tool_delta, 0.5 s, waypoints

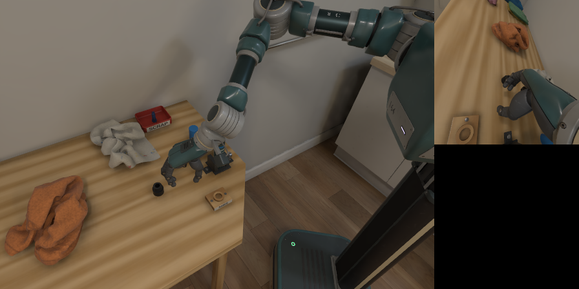R -67 613 472, 1 100 0, -99 1 -11, 46, tips 15 16 124, 24 77 125, 7 77 125, -10 40 66, -21 39 60. Base. Camera 1469, 3 71 71, 100 -4 0

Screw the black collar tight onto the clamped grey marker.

R496555477500500476501t500500500i500500500r500500500l500500500 B500500500
